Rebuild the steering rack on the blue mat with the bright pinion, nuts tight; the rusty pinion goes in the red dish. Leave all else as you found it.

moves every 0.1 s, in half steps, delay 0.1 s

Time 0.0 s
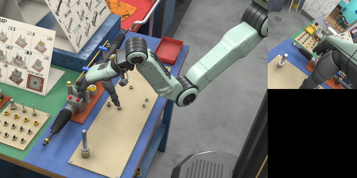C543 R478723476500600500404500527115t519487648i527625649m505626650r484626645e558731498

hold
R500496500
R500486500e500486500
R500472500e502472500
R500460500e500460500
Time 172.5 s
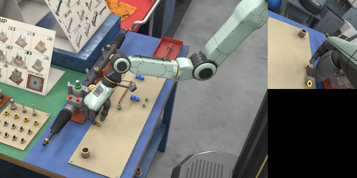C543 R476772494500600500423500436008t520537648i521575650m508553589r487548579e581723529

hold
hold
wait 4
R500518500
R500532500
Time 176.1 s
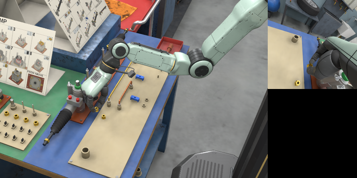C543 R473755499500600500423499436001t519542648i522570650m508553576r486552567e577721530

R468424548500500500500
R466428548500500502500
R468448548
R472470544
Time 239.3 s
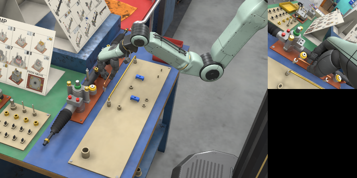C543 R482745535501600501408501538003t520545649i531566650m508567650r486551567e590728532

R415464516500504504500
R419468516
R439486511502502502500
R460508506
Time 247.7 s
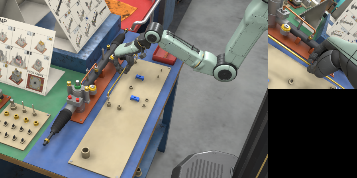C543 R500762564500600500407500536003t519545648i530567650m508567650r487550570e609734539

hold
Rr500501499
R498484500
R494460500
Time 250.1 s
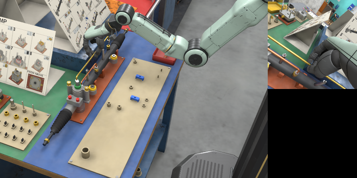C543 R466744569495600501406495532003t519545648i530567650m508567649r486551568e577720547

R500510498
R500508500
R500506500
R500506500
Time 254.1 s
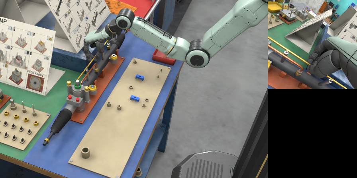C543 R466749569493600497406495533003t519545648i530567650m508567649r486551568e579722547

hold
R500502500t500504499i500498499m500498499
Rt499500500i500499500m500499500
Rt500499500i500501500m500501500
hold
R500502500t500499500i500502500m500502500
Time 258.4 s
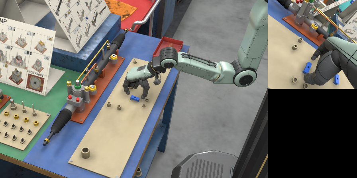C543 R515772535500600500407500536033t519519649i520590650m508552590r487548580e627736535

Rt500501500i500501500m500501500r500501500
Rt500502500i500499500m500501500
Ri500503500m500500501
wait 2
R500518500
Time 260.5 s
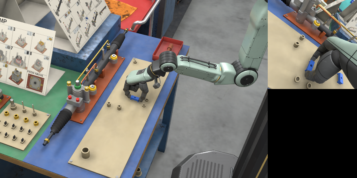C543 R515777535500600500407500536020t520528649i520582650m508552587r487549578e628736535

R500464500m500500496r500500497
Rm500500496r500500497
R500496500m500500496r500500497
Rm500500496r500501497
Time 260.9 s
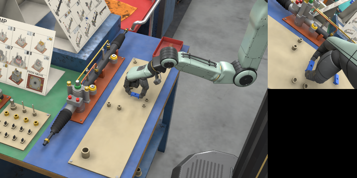C543 R515771535500600500407500536019t519529648i520582650m508552583r487549574e627736535

hold
R496484502m500501497r500501497
R486454503
R466434508m500501498r500501497
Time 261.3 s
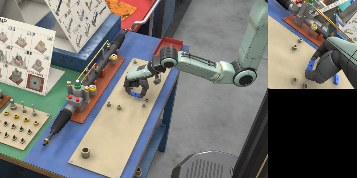C543 R514770535500600500407500536019t519529648i520582650m508552578r487550570e627736535

R441430513m500501498
R419436516
R407444519500498500500
R405450521
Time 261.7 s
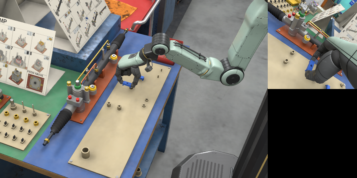C543 R502755538500600500407500536020t519529648i520582650m508554576r487551568e610734534

R405450521
R405450521
R403452521500498502500
R405462521
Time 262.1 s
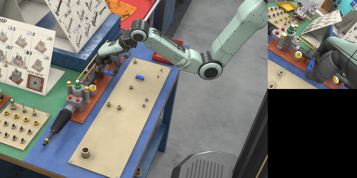C543 R481745542500600500406500535020t519529648i520582650m508554576r487551568e587727535

R409472519
R429490514
R460514508
R486522505
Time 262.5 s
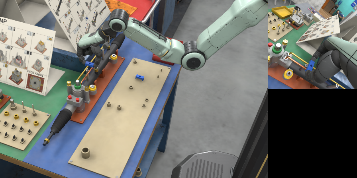C543 R462739547501600500406501534020t519529648i520582650m508554576r487551568e570717537

R498514500
hold
R502502500
hold
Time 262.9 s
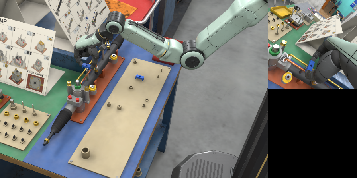C543 R460741547500600500406500534020t519529648i520582650m508554576r487551568e570717538

hold
R500508500500498502500
R500514500
R502518500
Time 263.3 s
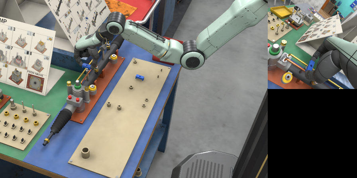C543 R460742547499600500406499534020t519529648i520582650m508554576r487551568e570717538

R500516500
R500510500
R500504500
hold
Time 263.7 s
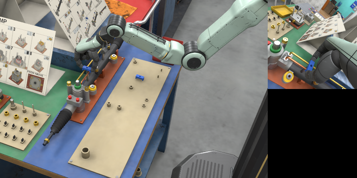C543 R460745547499600500406499533020t519528648i520582650m508554576r487551568e572718538

hold
Rt503521495i503480495r500501500
R500504500t504529491i505473491
R500514500t504530491i505472491
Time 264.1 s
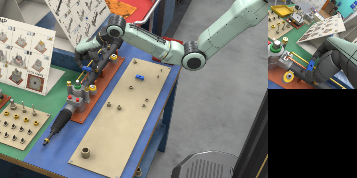C543 R460746547499600500406499533020t520529648i520582650m508554576r487551567e572718538

R500524500t503531490i504471490
R500530500t503531491i504471490
R500538500
R500540500
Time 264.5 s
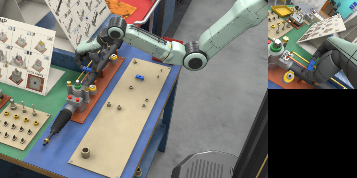C543 R460747547497600500406497533019t520529648i520581649m508554576r486552567e572718538

hold
hold
R500532500
hold
hold
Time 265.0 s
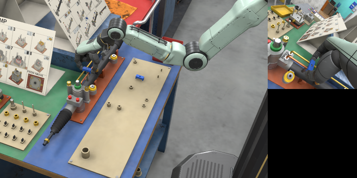C543 R460748547497600500406497534019t519529648i521581649m508554576r486552567e573718538

R500516500
R500502500
R498500500
R500500500
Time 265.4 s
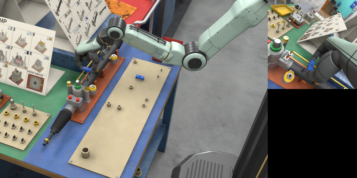C543 R460747547499600500406499534020t519528649i521581649m508554576r486552567e572718538

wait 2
Rt502528492i503474492
Rt501521495i502481495
R500500500t501517496i502485496
Rt502513497i502488497
Rt501511498i501490498
Rt501509499i501492499
Rt501508499i501493499
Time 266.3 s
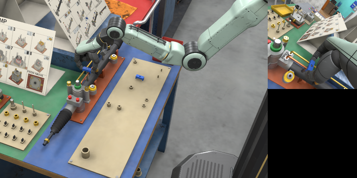C543 R460747547499600500406499533021t519528649i520582650m508554576r486552567e572718538

R500492500t501508499i501494499m500500501
R500488502t501507499r500499501
R500488502t500506499m500500502r500499502
Ri501495499m500500503
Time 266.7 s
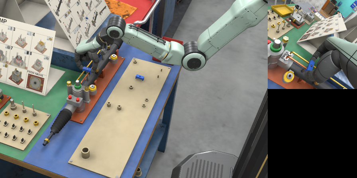C543 R460747547499600500406499533022t520527649i520582650m508554576r487551568e572718538

Rr500499502
Rm500499502r500499502
Rt500505499i500496499
Rt500502500i500499500m500500499r500501500
R500498500t500499500i500501500r500501499
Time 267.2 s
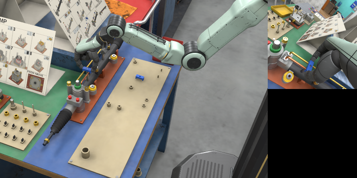C543 R460746547499600500406499534022t520527649i520582650m508553580r487550571e572718538

hold
Rt500499500i500501500r500500499
Ri500501500
Rt500497500i500503500
Rt500495500i499507500m500500503r500499503
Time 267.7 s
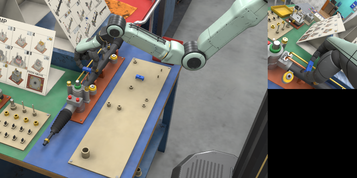C543 R460745547499600500406499534025t520525649i520584650m508553578r487551570e572718538

R502496500t500496500i499506500m500499507r500499506
R504476500t500499500m500499508r500498507
R510454503m500500507r500499506
R537458516500502500500m500500505r500499504
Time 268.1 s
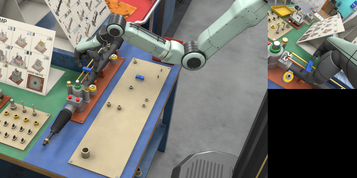C543 R461743547499600500406499534031t519521649i520590650m508552584r487549575e571718538

R568480530r500500503
R588504537
R594522541r500500501
R592542539
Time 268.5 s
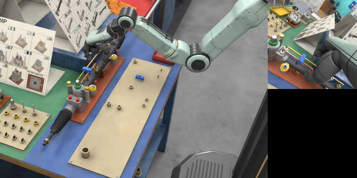C543 R473738553498600500406498534031t519522649i519591650m508552589r487549579e579723540

R586556538500502498500
R582564534
R582566534
R580564534500502498500
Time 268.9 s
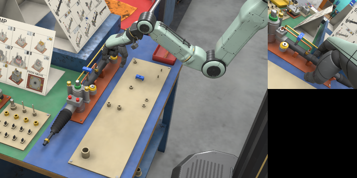C543 R492749561498600500406498535031t519522649i519591650m508552589r487549580e599731541

R580564534
R580564536
R578564534500500498500
R563552527
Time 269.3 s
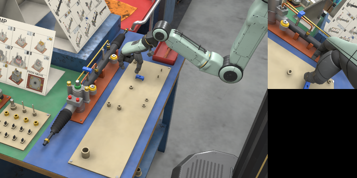C543 R510763568499600500407499536031t519522649i519591650m508552589r487549580e618735538

R547538520502502498500
R525520511
hold
hold
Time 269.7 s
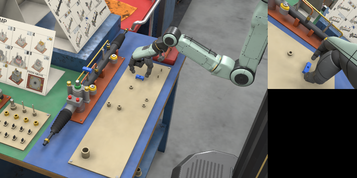C543 R521772572500600500407500537031t519522649i519591650m508552589r487549580e628736535

hold
R500520498
R500536498
R502528498
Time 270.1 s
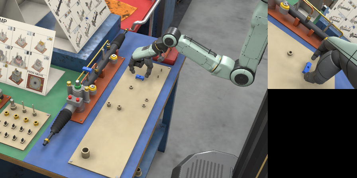C543 R521773572500600500407500537031t519522649i519591650m508552589r487549580e629736535

hold
R500500500
hold
Rt500504500i500497500
Rt500507500i500494500
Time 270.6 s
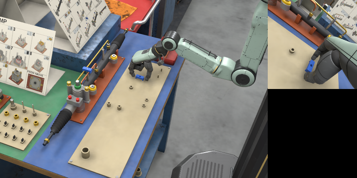C543 R521777572500600500407500537030t519522649i519591650m508552589r487549580e629736535

hold
Rt500506500i500494500
Rt500502499i500497499
Rt500509498i501491498m500500499r500500498
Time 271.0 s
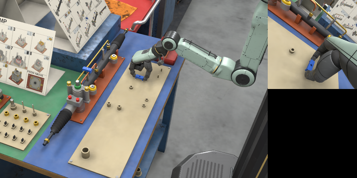C543 R521777572500600500407500537021t520528649i520585650m508552589r487549580e629736535

Rt501515496i502485496m500500496r500500496
Rt502519495i503482496
R500498500m500500496r500500496
R500480500m500500496r500500497
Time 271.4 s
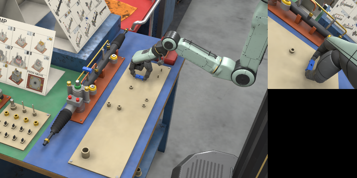C543 R521777572500600500407500537019t520530648i520584650m508552586r487549576e629736535

R500462500t501516496m500500496r500500497
R500470500m500500496r500501497
hold
Rm500500496r500501497
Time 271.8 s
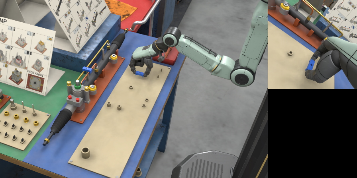C543 R521771572500600500407500537019t519530648i520584650m508552581r487549572e628736535

hold
R498496500t502517496m500501497r500501497
R494472502
R484448505
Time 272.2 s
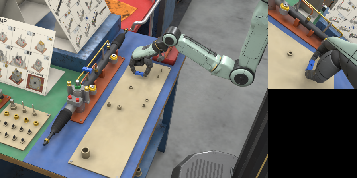C543 R521770572500600500407500537019t519530648i520584650m508553577r487550569e628736535

R465432512m500501499r500501499
R443430519500498500500
R427434522
R421442524
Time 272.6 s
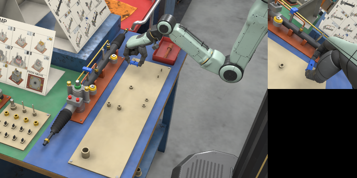C543 R512756575500600500407500536020t519530648i520584650m508554576r487551568e617735540

R419446526
R419448526
R417450524500500502500
R415456526
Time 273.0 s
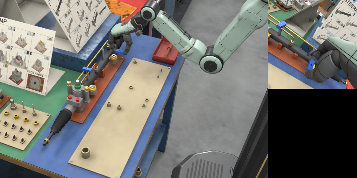C543 R494744581500600500407500536020t519530648i520584650m508554576r487551568e596729547

R419470526
R429484522
R455506514
R480522507502498504500
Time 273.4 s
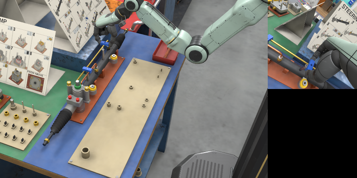C543 R477739587500600500407500536020t519530648i520584650m508554576r487551568e580721553

R496520502
R502508500500500502500
hold
R500500500
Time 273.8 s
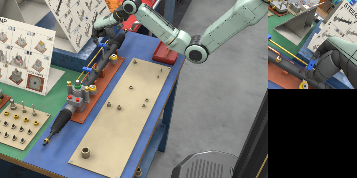C543 R476742587499600500406499535020t519530648i520584650m508554576r487551568e579721553

R500502500
R500508500t503517496
R502514498502500500500
R500516498
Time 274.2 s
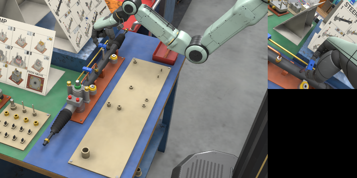C543 R476743587499600500406499535020t520530648i520584650m508554576r487551568e580721553

R500516500
R500512500
hold
hold
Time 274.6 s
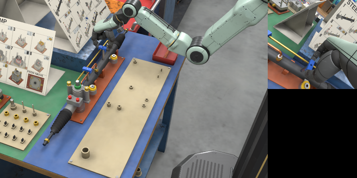C543 R476746587499600501406499535020t521530649i520583650m508554576r487551568e581722553

hold
R500500500t502525493i503475493
R500504500t503529491i504471491
R500514500t503530491i504470491
R500524500
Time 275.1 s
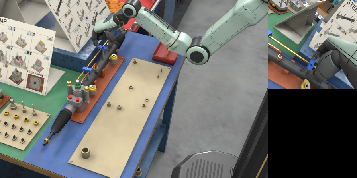C543 R476746587499600501406499535019t521530648i520583650m508554576r487551568e581722553

R500530500i505471491
R500538500
R500538500t502530490
hold
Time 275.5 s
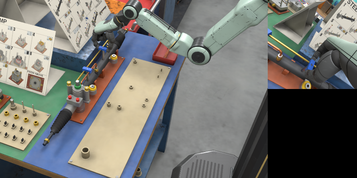C543 R476748587497600502406497535019t520530649i520582650m508554576r487551568e582722552

hold
hold
hold
R500516500
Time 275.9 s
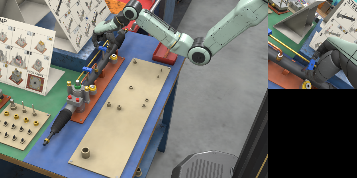C543 R476748587497600502406497535019t520530648i520582650m508554576r487551568e582722552

R500502500
R498500500
hold
hold
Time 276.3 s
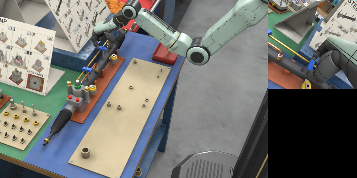C543 R476747587499600501406498535019t520530648i520582650m508554576r487551568e581722553

hold
Rt502528492i504474492
Rt501521495i503481495
R500500500t501516497i502485497
Rt500513497i501488497
Rt500511498i501490498
Rt500509498i501492498
R500500500t500508499i501493499
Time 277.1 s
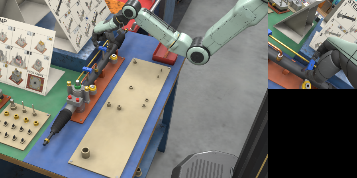C543 R476747587499600501406498535021t520529649i520583650m508554576r487551568e581722553

R500494500t500507499i501494499
R500488500i501494499m500499501r500500501
R500488500t500506499i501494499m500499502r500499502
Rm500499503
Ri501495499r500499502
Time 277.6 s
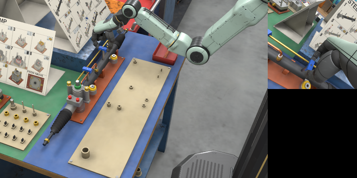C543 R476747587499600501406499535021t520529649i520584650m508553577r487551568e581722553

Rt500506499m500500502r500500502
Rt499504499i500496499r500500501
Rt500501500i500499500m500500499
R500498500t500499500i500501500m500500499r500500499
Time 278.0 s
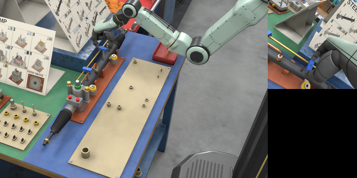C543 R476746587499600501406499535021t520528649i520584650m508553580r487550571e581722553

hold
Ri500501500r500500499
Rt500499500i500501500
Rt500497500i500503500
Rt500493500i500506500m500499503r500499503
